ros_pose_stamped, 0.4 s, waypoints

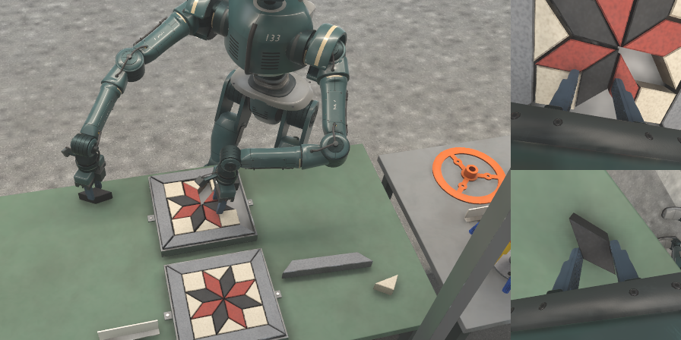R 629 -283 43, 0 1 -100, -98 -17 -1, 40. L 485 85 54, 11 -12 -99, -75 -66 0, 47. Base. Camera 1519 650 1584, -60 -26 -76, -46 89 6
right_pose: {position: {x: 0.6292, y: -0.2828, z: 0.0434}, orientation: {x: -0.766, y: 0.643, z: 0.002, w: 0.005}}
right_gripper: {position: 0.0397}
left_pose: {position: {x: 0.4849, y: 0.0849, z: 0.0544}, orientation: {x: 0.908, y: -0.410, z: 0.074, w: 0.035}}
left_gripper: {position: 0.0467}
base: {forward: 0.0000, left: 0.0000, turn_left: 0.000}

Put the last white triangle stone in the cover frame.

right_pose: {position: {x: 0.6288, y: -0.2823, z: 0.0655}, orientation: {x: -0.771, y: 0.637, z: 0.001, w: 0.002}}
right_gripper: {position: 0.0284}
left_pose: {position: {x: 0.4850, y: 0.0895, z: 0.0701}, orientation: {x: 0.910, y: -0.407, z: 0.071, w: 0.032}}
left_gripper: {position: 0.0507}
base: {forward: 0.0001, left: -0.0001, turn_left: 0.000}
